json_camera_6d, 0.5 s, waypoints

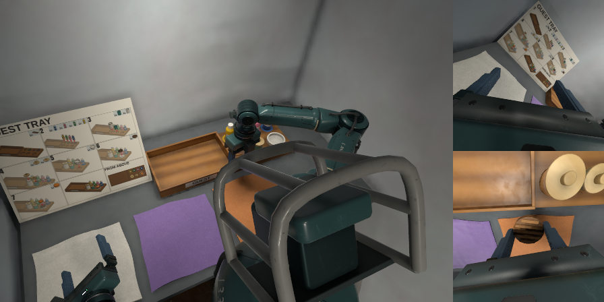R 44 27 1038, -9 66 75, 80 -40 45, 59. L -344 258 731, -53 -49 69, 68 -73 1, 110. Base. Camera 903, 8 -66 -74
{"right": {"position": [0.044, 0.027, 1.038], "rotation": [-0.593, -0.635, 0.495, 0.801, -0.399, 0.447], "gripper": 0.059}, "left": {"position": [-0.344, 0.258, 0.731], "rotation": [-0.498, -0.479, -0.723, 0.684, -0.729, 0.012], "gripper": 0.110}, "base": [0.000, 0.000, 0.000]}

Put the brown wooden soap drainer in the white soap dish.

{"right": {"position": [0.197, -0.034, 1.108], "rotation": [-0.719, -0.555, 0.419, 0.691, -0.501, 0.521], "gripper": 0.056}, "left": {"position": [-0.344, 0.258, 0.731], "rotation": [-0.498, -0.479, -0.723, 0.683, -0.730, 0.013], "gripper": 0.110}, "base": [0.000, 0.000, 0.000]}
